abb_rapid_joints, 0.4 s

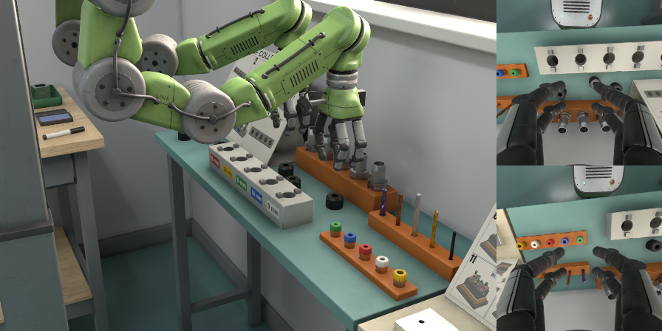R joints -2 -11 66 64 105 165 17, 497 -181 199, 0 0 -100, 0 100 0, 41, tips 18 -29 147, 18 28 147, -18 28 147, -18 -29 147. L joints -21 -7 71 50 61 -149 -7, 495 39 199, 1 0 -100, 0 100 0, 42, tips 18 29 147, 18 -29 147, -18 -29 147, -18 28 147. Torso joints 844. Base. Camera -91 -1138 655, 35 85 -39, 92 -38 -1
T_ROB_R: MoveAbsJ [-2.0,-10.8,65.6,63.8,104.7,165.2,16.6], vmax, fine, tool0;
T_ROB_R: g_MoveTo 41.5;
T_ROB_R: Set_thumb [18.4,-29.1,146.7];
T_ROB_R: Set_index [18.4,28.4,146.7];
T_ROB_R: Set_middle [-18.4,28.4,146.7];
T_ROB_R: Set_ring [-18.4,-28.8,146.6];
T_ROB_L: MoveAbsJ [-21.5,-7.3,70.9,50.2,61.1,-149.4,-7.0], vmax, fine, tool0;
T_ROB_L: g_MoveTo 41.7;
T_ROB_L: Set_thumb [18.4,28.8,146.8];
T_ROB_L: Set_index [18.4,-28.9,146.7];
T_ROB_L: Set_middle [-18.4,-28.9,146.7];
T_ROB_L: Set_ring [-18.4,28.4,146.7];
Set_torso [844.4];
Set_base [0.0,0.0,0.0];

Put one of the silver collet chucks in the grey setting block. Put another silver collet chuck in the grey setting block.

T_ROB_R: MoveAbsJ [-1.3,-11.4,65.9,64.2,105.0,165.2,16.1], vmax, fine, tool0;
T_ROB_R: g_MoveTo 42.1;
T_ROB_R: Set_thumb [18.4,-29.3,146.8];
T_ROB_R: Set_index [18.4,29.5,146.9];
T_ROB_R: Set_middle [-18.4,29.5,146.9];
T_ROB_R: Set_ring [-18.4,-29.4,146.9];
T_ROB_L: MoveAbsJ [-22.2,-7.3,71.2,50.1,60.9,-149.6,-6.3], vmax, fine, tool0;
T_ROB_L: g_MoveTo 42.0;
T_ROB_L: Set_thumb [18.4,28.6,146.8];
T_ROB_L: Set_index [18.4,-28.7,147.0];
T_ROB_L: Set_middle [-18.4,-28.7,147.0];
T_ROB_L: Set_ring [-18.4,28.8,146.8];
Set_base [25.2,51.7,4.0];
